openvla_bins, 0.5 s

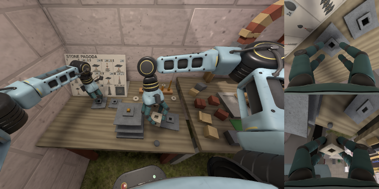R 61 101 415, 18 92 36, 92 -28 26, 27, tips 19 -21 130, 19 22 130, -19 23 130, -19 -23 131. L -304 17 631, 0 68 73, 77 47 -44, 36, tips 19 26 131, 19 -26 131, -19 -26 131, -19 26 131. Base. Camera 1252, 0 -68 -73

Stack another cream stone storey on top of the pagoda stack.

61 89 122 128 93 91 27 128 128 128 128 128 128 128 128 128 128 128 128 128 128 128 128 128 128 83 128 128 128 128 128 128 128 128 128 128 128 128 128 128 128
